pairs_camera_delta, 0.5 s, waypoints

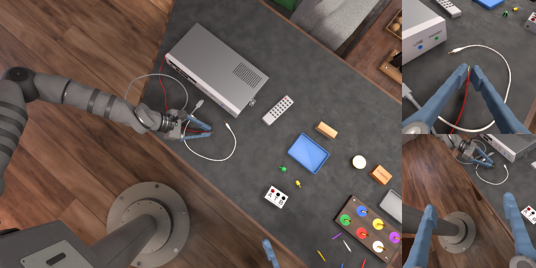R 93 291 571, -41 -51 76, 89 -42 19, 124. L 19 -10 922, 83 15 54, -6 98 -19, 5. Camera 947, 1 -18 -98

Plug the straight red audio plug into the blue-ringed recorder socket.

R: position x=+0 y=+0 z=+0 rotation rx=-0.1 ry=+0.1 rz=+0.0 | L: position x=+20 y=-48 z=+8 rotation rx=+0.8 ry=-7.0 rz=-38.0 grip=-5
